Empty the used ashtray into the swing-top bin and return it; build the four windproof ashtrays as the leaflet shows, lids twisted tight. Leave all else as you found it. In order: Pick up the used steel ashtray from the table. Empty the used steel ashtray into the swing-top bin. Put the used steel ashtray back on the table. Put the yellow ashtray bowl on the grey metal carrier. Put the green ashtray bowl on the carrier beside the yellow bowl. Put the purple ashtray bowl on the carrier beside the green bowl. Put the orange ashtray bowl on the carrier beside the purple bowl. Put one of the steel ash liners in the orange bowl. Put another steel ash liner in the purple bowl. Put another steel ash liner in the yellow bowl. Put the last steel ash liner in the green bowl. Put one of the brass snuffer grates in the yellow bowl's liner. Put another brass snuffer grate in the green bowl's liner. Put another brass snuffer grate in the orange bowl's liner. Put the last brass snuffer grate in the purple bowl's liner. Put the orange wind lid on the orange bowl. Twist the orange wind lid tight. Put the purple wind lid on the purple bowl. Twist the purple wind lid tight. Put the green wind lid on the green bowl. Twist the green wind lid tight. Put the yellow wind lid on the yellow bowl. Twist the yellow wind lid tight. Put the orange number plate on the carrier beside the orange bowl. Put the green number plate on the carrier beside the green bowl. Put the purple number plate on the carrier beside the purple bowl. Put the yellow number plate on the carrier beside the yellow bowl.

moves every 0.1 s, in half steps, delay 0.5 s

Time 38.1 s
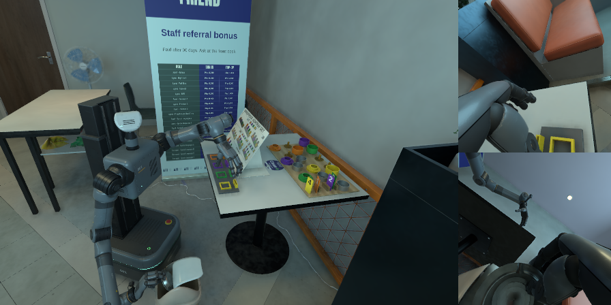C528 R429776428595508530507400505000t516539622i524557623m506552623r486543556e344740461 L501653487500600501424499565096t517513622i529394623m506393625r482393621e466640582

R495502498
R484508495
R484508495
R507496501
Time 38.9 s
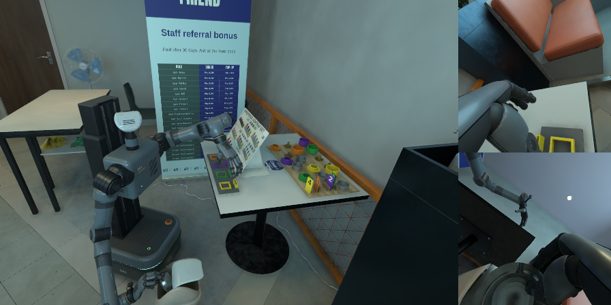C528 R427777427595508530507400505000t517539622i524557623m506552623r486543556e344740460 L501653487500600501424499565096t517513622i529394623m506393625r482393621e466640582

R516490505
R513492504
hold
hold
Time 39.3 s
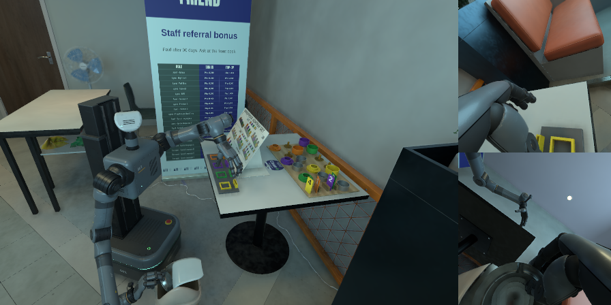C528 R427777427595508530507400505000t517539622i524557623m506552623r486543556e344740461 L501654487500600501424499565096t517513622i529394623m506393625r482393621e466640582

R505496502497500515500 L500486500
R513494503492500529500 L500472500
R513490504489500535500 L498468501
R513490503490500537500e443480507 L498474501
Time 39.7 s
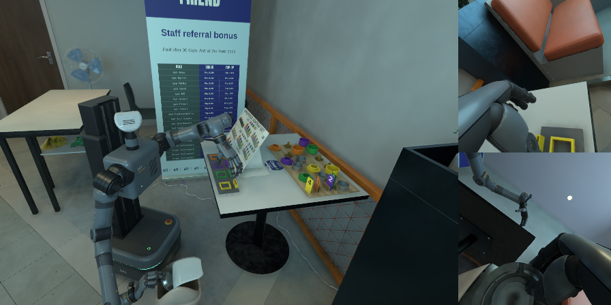C528 R429776427595508530507400505000t517539622i524557623m506552623r486543556e344740461 L501654487500600501424499565096t517513622i529394623m506393625r482393621e466640582

R510488502490502537500
R508488503490500537500
R511486503490500537500 L500500500
R513486503491500536500
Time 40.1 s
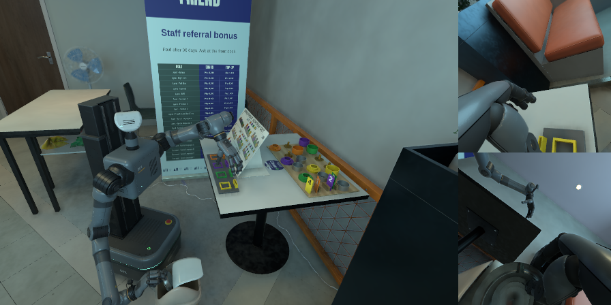C528 R430776428593522530520402509000t517539622i524557623m506552623r486543556e340739463 L501650487500600501424499565096t517513622i529394623m506393625r482393621e465639581

R513484503490500534500
R515484503489500535500
R515484503489500535500e464458442
R513484503489502535500
